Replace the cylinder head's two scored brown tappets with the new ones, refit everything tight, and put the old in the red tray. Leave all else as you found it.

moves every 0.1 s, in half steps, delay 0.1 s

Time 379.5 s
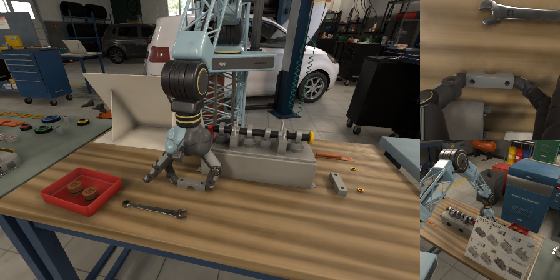C528 R486593362500600501402499522077t500448676i530620661m500549678r470624658e515441437

R500486500t500525495i500492506m500464491r500492506
R500476500t500524496i500493505r500492506
R501470502m500464492r500492505
R500470500t500523496i500499501m500465492r500492505
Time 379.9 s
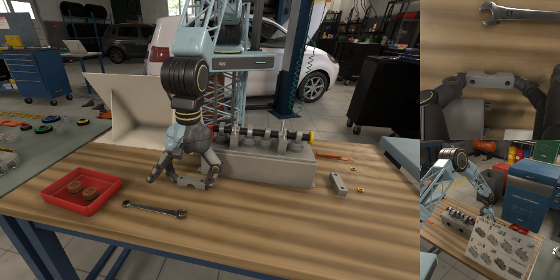C528 R486591362500600501402500522075t500450676i530609669m500548678r470612667e515439438

R500474500r500492505
R500484500t500522497m500466493r500492505
hold
hold
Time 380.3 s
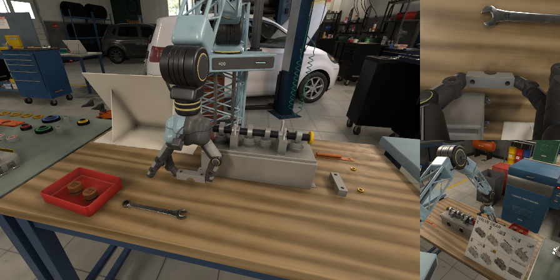C528 R486586362500600501402499522075t500450676i530608670m500548678r470603673e515436440

Rr500499500
R498496501
R498478501r500499500
R500456500r500498501
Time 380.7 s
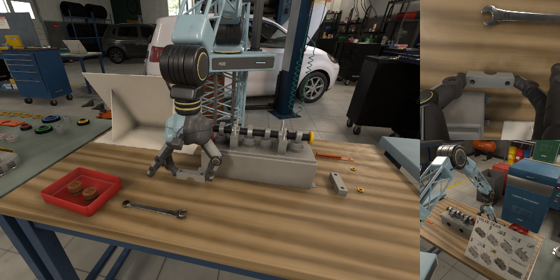C528 R486585363500600501402499522075t500450676i530608670m500548678r470599675e515436440

R500430500r500497501
R500416500500498500500
R501422502
R504438502501496502500r500499500
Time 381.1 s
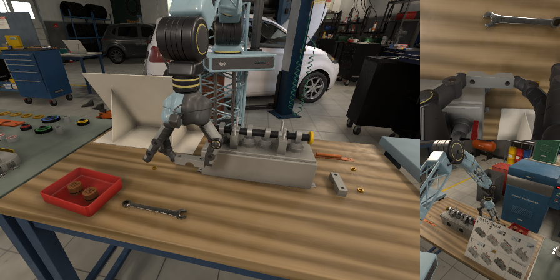C528 R486573362500600501402500522075t500450676i530608670m500548678r470596676e517428445

R507452505503492500500
R508456506502488499500
R509458511500484500500
R513462510500482500500
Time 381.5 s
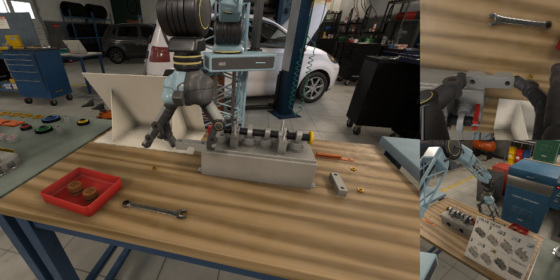C528 R487562363500600501401499517075t500450676i530608670m500548678r470595676e518422449

R519464513500478500500
R519468516500474500500
R521470519500470500500
R524474519500466500500
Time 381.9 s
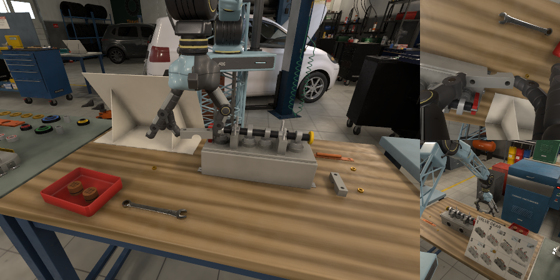C528 R491554366499600501400499498075t500450676i530608670m500548678r470595676e518416454

R528478521500462500500
R529480525500458500500
R535480528502454499500
R536484530502450499500e491474529
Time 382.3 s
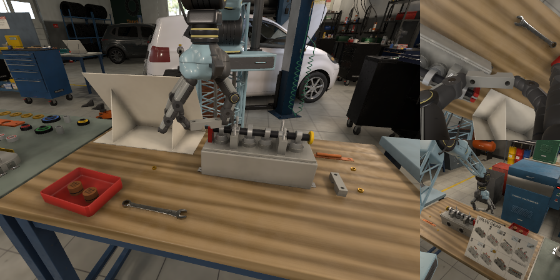C528 R497550371499600500404499471075t500450676i530608670m500548678r470595676e518410460

R543486532500442500500e490474532
R548488538500434500500e492472533
R554488541500428500500e493470535
R555490542500426500500
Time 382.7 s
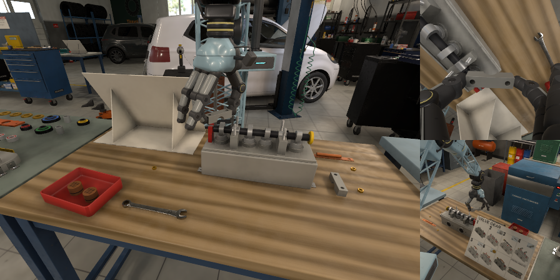C528 R506547378499600500426499433075t500450676i530608670m500548678r470595676e517405466

R549494542500432500500
R543498534500442500500
R533506527502454499500
R524510519502466499500
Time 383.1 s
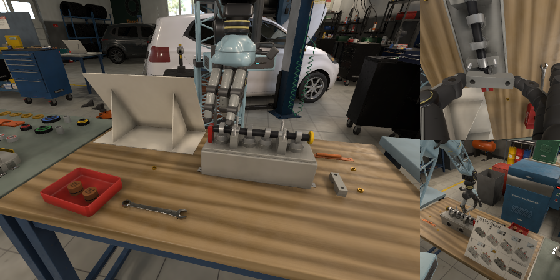C528 R514546385499600499460499408075t500450676i530608670m500548678r470595676e516400472

R513516512502480499500
R509516508500488500500
R504512505
R501504502
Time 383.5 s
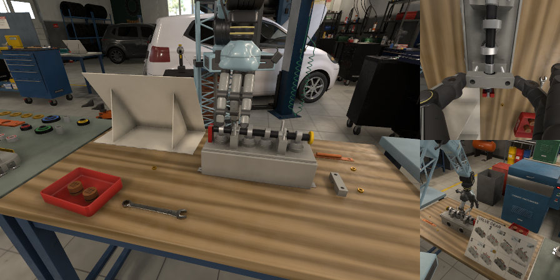C528 R518549388499600500478499402075t500450676i530608670m500548678r470595676e515400472

hold
hold
R502506499503500503500
R502512499504500507500
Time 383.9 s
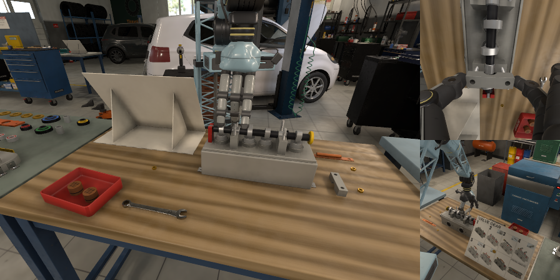C528 R518550388499600500478499403075t500450676i530608670m500548678r470595676e515400472

R502514499
R503512500501500502500
R498510501
R500508500
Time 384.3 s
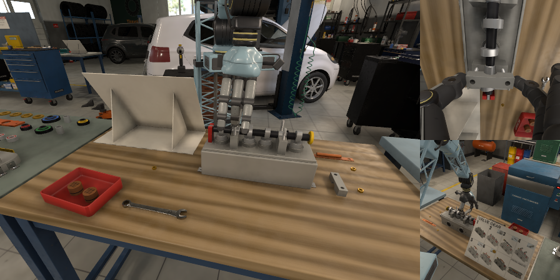C528 R518552388497600501478501403075t500450676i530608670m500548678r470595676e517402470

R500504500
R500500500
hold
hold
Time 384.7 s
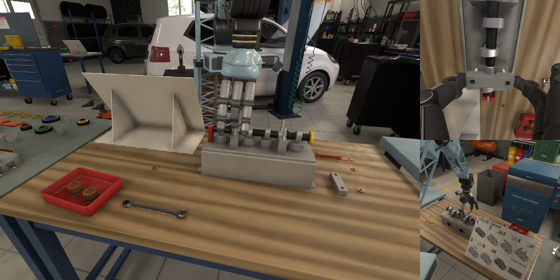C528 R518553388497600501478501403075t500450676i530608670m500548678r470595676e517402469

R500508500
R500514500
R500520500
R500520500
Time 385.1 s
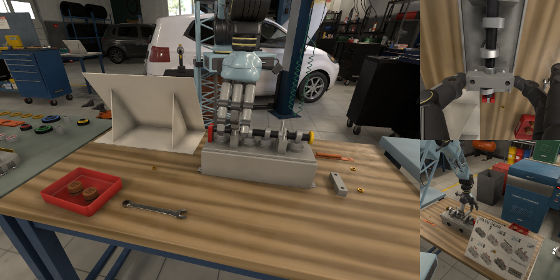C528 R518555388497600501478501403075t500450676i530608670m500548678r470595676e517403468

R500520500
R500520500
R500516500
R500514500
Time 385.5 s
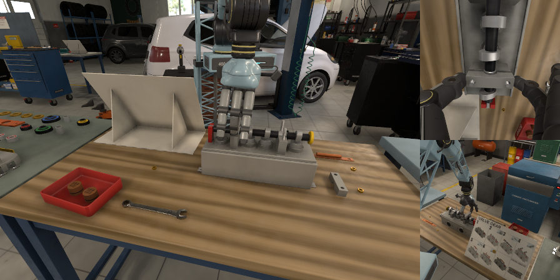C528 R518559388497600502478501402075t500450676i530608670m500548678r470595676e517405466

hold
hold
R500500500
hold
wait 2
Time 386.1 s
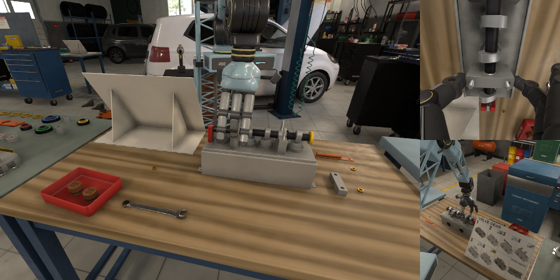C528 R518561388497600501478501402075t500450676i530608670m500548678r470595676e517406465

Rt500511499m500483498
Rt500499500m500499500
Rm500501500
hold
Rt500499500
Rm500501500
Rt500496500i500501499m500505500r500502499
R500498500t500492500i500508494m500509500r500514492
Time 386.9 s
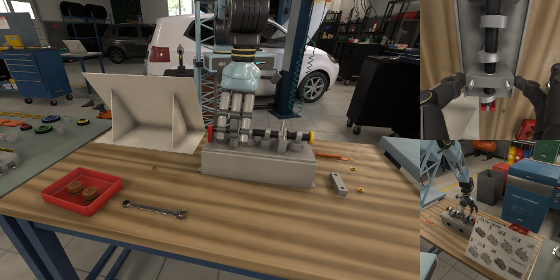C528 R518561388497600501478501403081t500447676i530608670m500551678r470595676e517406465

R500488500t500491500i500512491m500508500r500520489
R500478500t500494500i500511491r500518489
R501468502i500509493r500513491
R503462500i500506495r500511492
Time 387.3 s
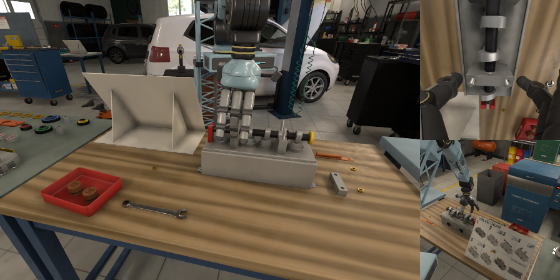C528 R518559388497600501478501403097t500439676i530618663m500559678r470613666e517405466

R504462499r500508494
R510466497r500504496
R522472492r500501499
R534478487r500503497
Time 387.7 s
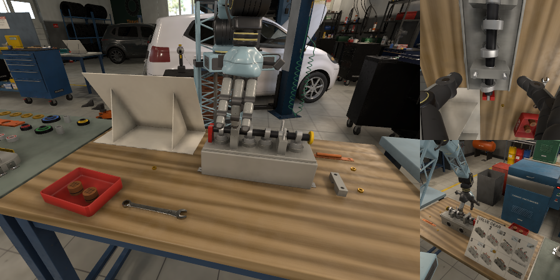C528 R519551388497600501478500403098t500438676i530624657m500559678r470623659e518401470

R548484482r500503497
R560490478i500500499r500504496
R577496473
R590502467499500498500i500502498r500503497
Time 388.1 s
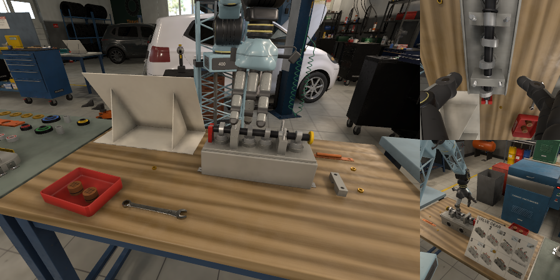C528 R527548385497600501478500403098t500438676i530624657m500559678r470621660e522401470

R608506463i500503497
R615508459i500503497e545532467
R612508459499500498500i500505496
R599510465i500503497r500503497
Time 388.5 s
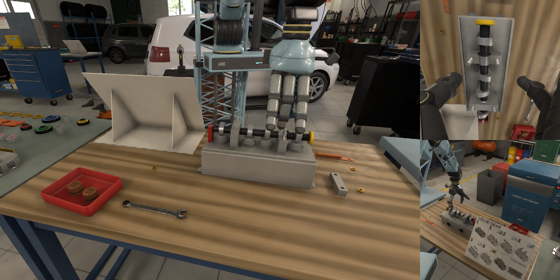C528 R549548377497600501478500403098t500438676i530621661m500559678r470620661e531406464

R585510470i500505496
R579514472i500504496
R570518474r500503497
R564520477499500498500
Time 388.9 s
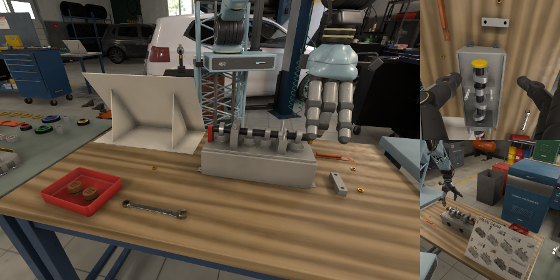C528 R568551370497600501477500403098t500438676i530622660m500559678r470619662e540413459

R560524480i500504496r500503497
R554526480r500503497
R547530484499500498500
R539532485
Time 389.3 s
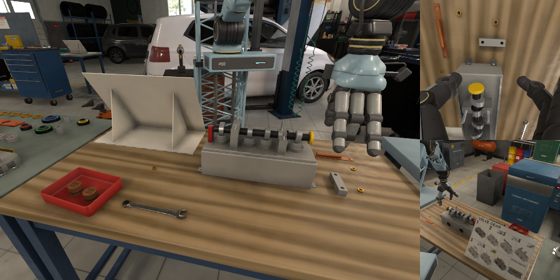C528 R581556366497600501477500403098t500438676i530622660m500559678r470617664e547420454

R533536490
R526540491499500498500r500506495
R520542493
R515546495
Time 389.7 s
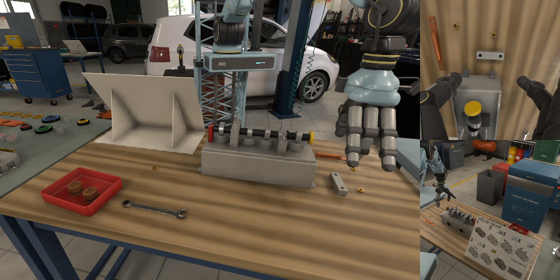C528 R588563363498600501477500403098t500438676i530622660m500559678r470616664e552427450

R510556497r500505496
R504564499r500505496
R500562500r500505496
R498552501r500504496
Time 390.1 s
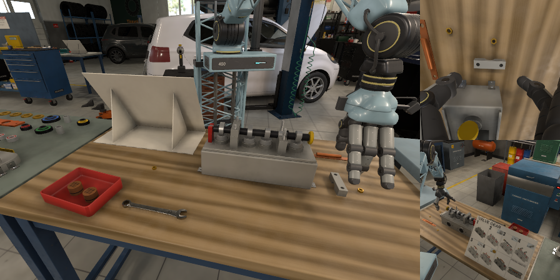C528 R590574362498600501478500403098t500438676i530622660m500559678r470621661e554434446

R500530500
hold
hold
R498498501
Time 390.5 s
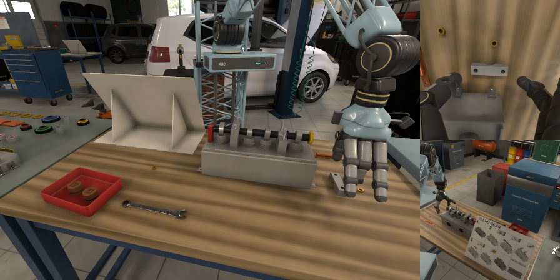C528 R590582362498600500478500403098t500438676i530622660m500559678r470624658e555438444

R498502501
R498518501
R498534501
R500538500
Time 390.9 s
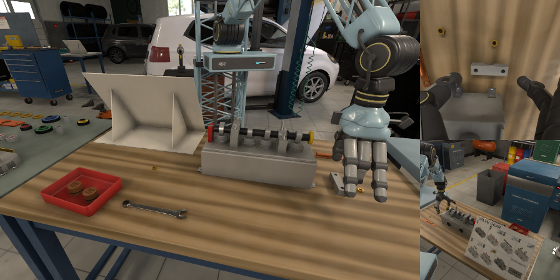C528 R590583362498600500478500403098t500438676i530622660m500559678r470625657e555438444

R500530500
R500524500
R500522500
R500522500
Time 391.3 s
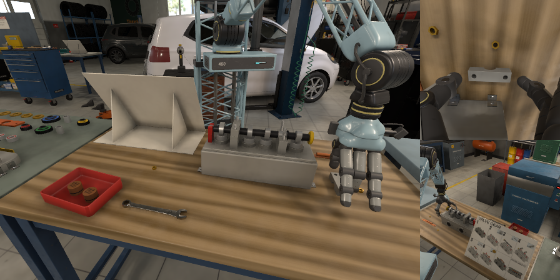C528 R590589362498600500478500403098t500438676i530622660m500559678r470625657e556443442

R498520501
R498512501
R500504500
hold
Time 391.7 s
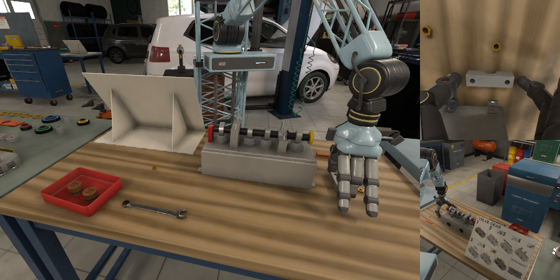C528 R590593363498600500478500403098t500438676i530622660m500559678r470625657e557445440

hold
Rt500502500i500503497m500498500
Rt500505500m500495500
Rt500509500m500492500
Rt500511500m500490500
Rm500490500
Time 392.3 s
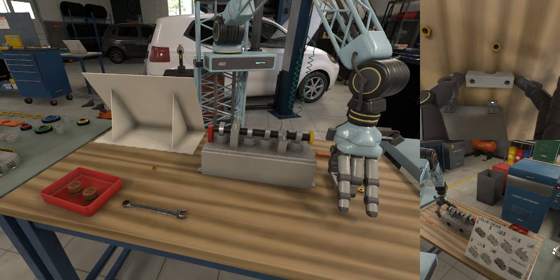C528 R590593362498600500478500403086t500444676i530621660m500554678r470625657e557445441

Rt500504500m500495500
Ri500503497m500494500r500499501
Rt500512499i500500499m500481497r500495505
Rt500521497i500497503m500468493r500493506
Rt500523496i500494504m500465492r500493506
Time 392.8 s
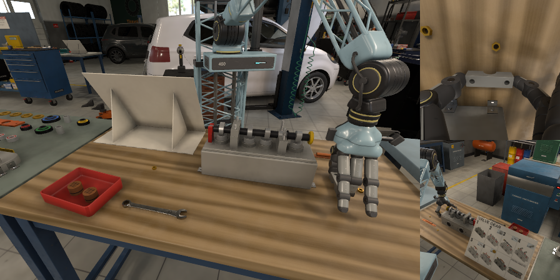C528 R590593362498600500478500403077t500448676i530618663m500548678r470622659e557445441

Rt500526496i500494504m500464492r500492506
R500494500t500525496i500493505r500492506
R500486500t500524496i500492505m500465492r500492506
R500476500i500492505r500492505
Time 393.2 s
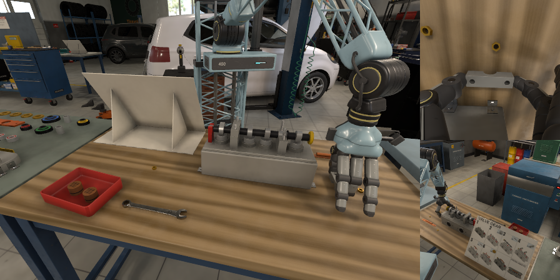C528 R590593362498600500478500403075t500449676i530611668m500548678r470613667e557445441

R500470500t500523496i500493504m500466492r500493505
R498470501i500493504m500466493r500495503
R498474501
R500484500t500522497i500495502r500500499
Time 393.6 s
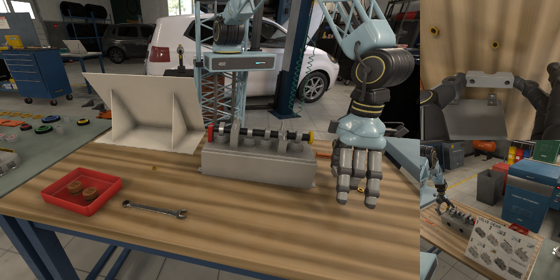C528 R590587362498600500478500403075t500449676i530602673m500548678r470605672e556441442

Rr500498501
R500500500i500497501r500496502
Ri500497501r500494503
R498496501
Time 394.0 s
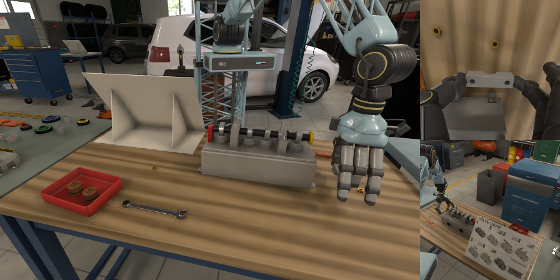C528 R590586362498600500478500403075t500449676i530597675m500548678r470602674e556440443

R500480500
R500460500r500497501
R498438501e482466516
R497426503r500497501e482460518
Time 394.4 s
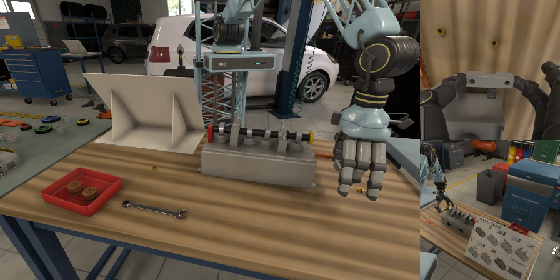C528 R590581362498600500478500403075t500449676i530595676m500548678r470597675e556438444

R493426501e484460521
R493434504e487462522
R485446507t500523496m500465492e486466520
R479448510t500524496m500464492e483464520
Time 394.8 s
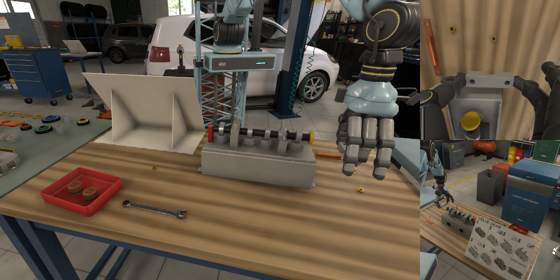C528 R589566363499600500478499403075t500449676i530595676m500548678r470595676e552429448

R472452513e480464520
R468456515e477464522
R462462517e475464524
R457464521e474464525
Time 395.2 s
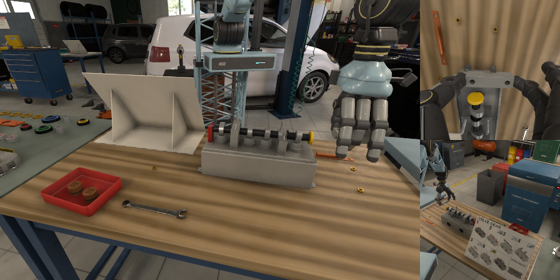C528 R583557366498600500477499403075t500449676i530595676m500548678r470595676e548422453

R451468523e471464525
R444470524e467464526
R434474530502500499500e462462530
R422474538
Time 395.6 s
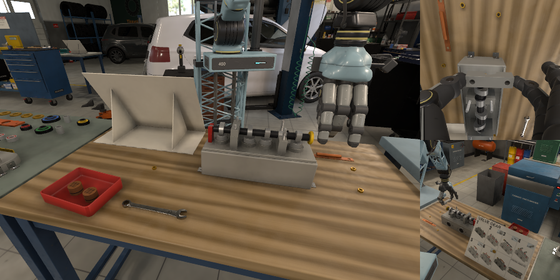C528 R572551370499600500477499403075t500449676i530595676m500548678r470595676e542414458

R418476539
R422480535500500500500
R440492528
R456502522
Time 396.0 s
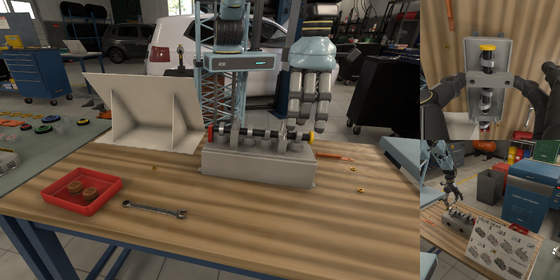C528 R556547378500600500477499403075t500449676i530595676m500548678r470595676e533406466

R472512513
R484518506
R494514502
hold
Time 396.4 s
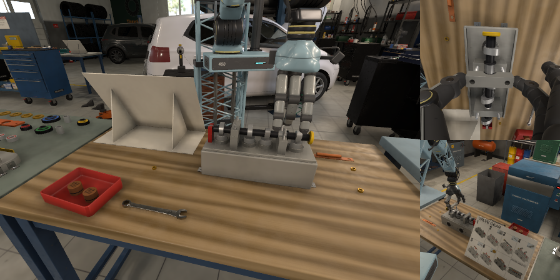C528 R551549380500600500478500403075t500449676i530595676m500548678r470595676e530404467

hold
hold
R499506498
R500514500498500501500
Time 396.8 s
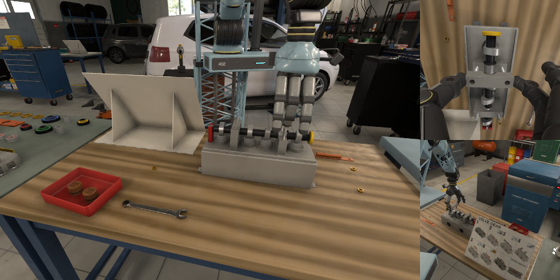C528 R551549380499600500477500403075t500449676i530595676m500548678r470595676e530405466

R498514501
R500512500
R498508501
R500508500
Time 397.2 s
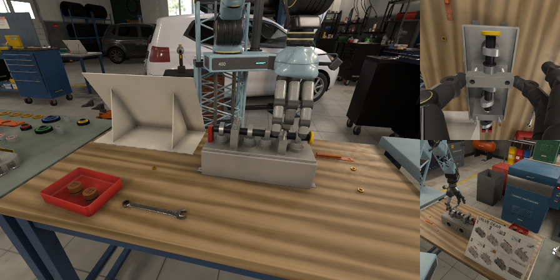C528 R551552380499600499477499403075t500449676i530595676m500548678r470595676e531406465

R500506500
R500502500
hold
hold
R501506502
